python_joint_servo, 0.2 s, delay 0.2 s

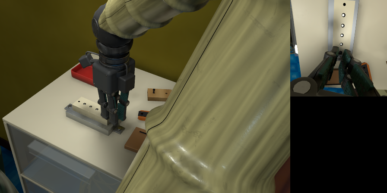R joints 162 16 40 127 -30 -52 159, 495 -21 935, 0 0 -100, 97 -23 0, 13. Torso joints 415. Camera 15 -325 1446, 71 33 -63, 47 -88 7
arm.servo_j([2.821, 0.278, 0.692, 2.220, -0.532, -0.907, 2.780])
arm.gripper.move(0.013)
torso.move(0.415)

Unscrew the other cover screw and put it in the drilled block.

arm.servo_j([2.825, 0.272, 0.687, 2.220, -0.524, -0.902, 2.796])
arm.gripper.move(0.000)
